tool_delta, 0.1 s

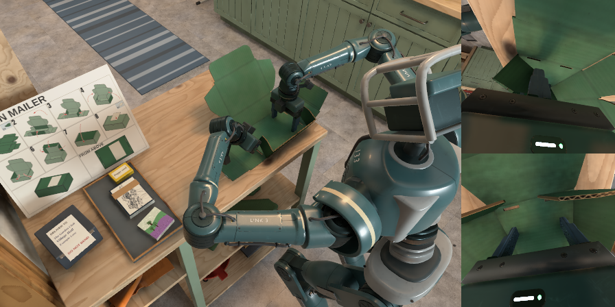R 175 896 880, 0 100 0, 67 0 -74, 84. L 66 871 755, 49 78 39, -66 3 75, 0. Base. Camera 1761, -1 77 63, 100 2 0

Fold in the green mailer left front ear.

R500500510500500500500 L532527457498493502500 B500500500
